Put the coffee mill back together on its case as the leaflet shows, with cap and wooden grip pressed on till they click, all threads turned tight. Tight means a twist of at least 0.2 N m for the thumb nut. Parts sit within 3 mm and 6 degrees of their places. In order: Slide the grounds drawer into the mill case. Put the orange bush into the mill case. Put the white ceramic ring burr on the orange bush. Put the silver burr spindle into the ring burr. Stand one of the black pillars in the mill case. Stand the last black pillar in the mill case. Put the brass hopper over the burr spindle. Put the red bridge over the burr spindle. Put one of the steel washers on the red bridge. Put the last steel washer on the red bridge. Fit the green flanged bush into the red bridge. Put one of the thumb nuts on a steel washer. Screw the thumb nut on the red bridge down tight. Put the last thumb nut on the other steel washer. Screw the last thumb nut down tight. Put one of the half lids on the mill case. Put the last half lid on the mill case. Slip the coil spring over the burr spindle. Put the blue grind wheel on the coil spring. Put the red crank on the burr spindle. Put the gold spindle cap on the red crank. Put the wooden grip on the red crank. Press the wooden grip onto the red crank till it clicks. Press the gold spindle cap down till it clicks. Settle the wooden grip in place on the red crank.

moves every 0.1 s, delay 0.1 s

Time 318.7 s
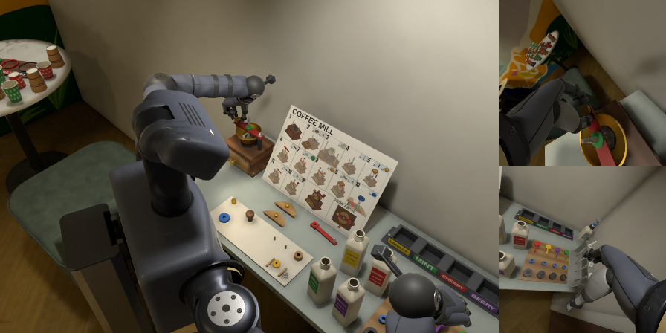C544 R582701342500600500591500541096t515488623i521606624m504606625r487607622l472604602e531672258 L483744562500600501576500435028t515474624i524432626m506431625r490460566l479461560e428678512

L501500499499481500500
L499500499
hold
hold
hold
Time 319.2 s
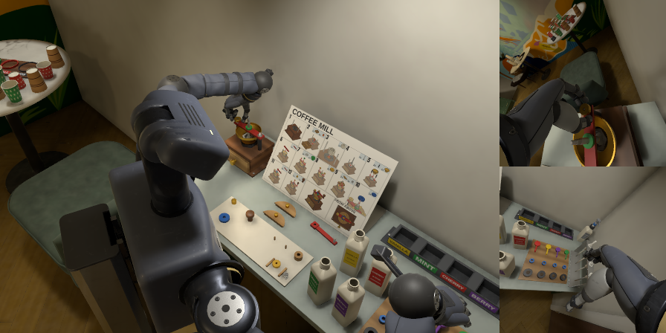C544 R582701342500600500591500541096t515488623i521606624m504606625r487607622l472604602e531672258 L483744562500600500590500457028t515474624i524432626m506431625r490460566l479461560e437681513

L501500500500502500500t500496500i500505500m500504500
L500500500500505500500
L499500500500514500500m500504500
L500500500500525500500t500496499i499502499m500501499
L500500500500537500500t500490497i499505498m500503498r500500497l500500498
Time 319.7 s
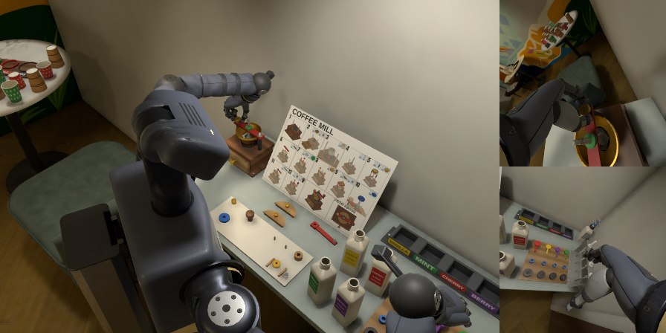C544 R582701342500600500591500541096t515488623i521606624m504606625r487607622l472604602e531672258 L483744562500600500583500444021t516471624i524436626m506435625r490460566l479461560e435680513

L500500499500547500500t501486496i499507498m500505498l501500497
L499500499500551500500t500486496i499507498m500506498r500500497
L498499499500552499500t500485495i499507498m500507498r500500497l501499497
L498499500500552499500t499484495i499508498m500508498r500500497
L499500500500551499500t498485496i499507498r500500497l500500498
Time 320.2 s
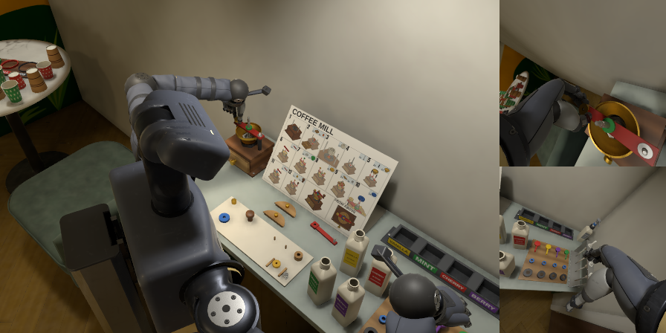C544 R582701342500600500591500541096t515488623i521606624m504606625r487607622l472604602e531672258 L483744561500600499510499401017t518468624i524437625m506435624r490460562l479460556e415676509

L499499500500547499500t497487496m500507498r500500497l500500498
L499500500500543499500t497489496i499505498m500505498l500500498
L499500501500539500500t496492498i499504499m500504499r500499497l500499498e487498495
L499499501500535500500t496494498i499503499m500503499l500499498
L499500501500532499500t495494498
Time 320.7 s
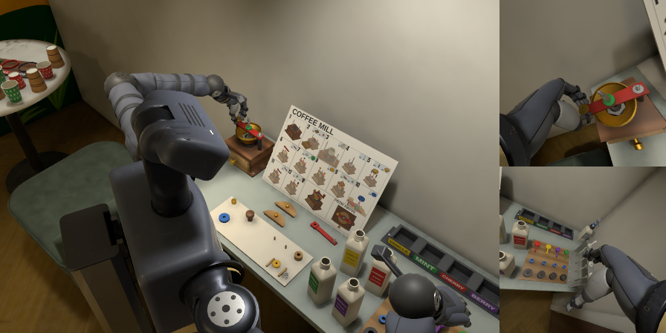C544 R582701342500600500591500541096t515488623i521606624m504606625r487607622l472604602e531672258 L483744561499600500435499424018t518469624i524437625m506435625r490459558l479460553e402672504

L499500502500531499500r499499499l500499499
L499500502499532499500
L500500501500533500500r500498499
L500500502500533500500t496490497i500505499m500505498
L499500503500538500500t495489497i500505499
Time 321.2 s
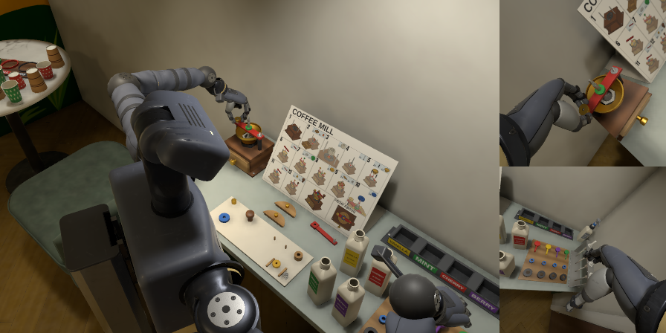C544 R582701342500600500591500541096t515488623i521606624m504606625r487607622l472604602e531672258 L483744561499600500404499472019t518470624i523437625m506435625r490458556l478458551e404673505

L500500502500544499500
L501500501500549499500t496490497m501503499
L501500501500551500500e559511515
L501500500500537500500t495492497
L501499500500517500500t496493498i499506498m500503499
